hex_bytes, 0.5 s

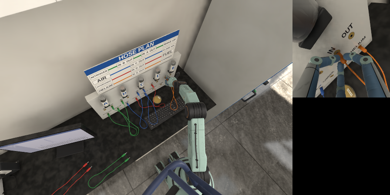R 214 1050 749, -32 62 72, 48 76 -44, 13, tips 0 -11 143, 15 6 144, -14 6 144. Base. Camera 1216, 1 89 46, 100 -1 0

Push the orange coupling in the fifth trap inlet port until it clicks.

7FC87572D800800800DCD8007B882881F82281D7D482181D800800800
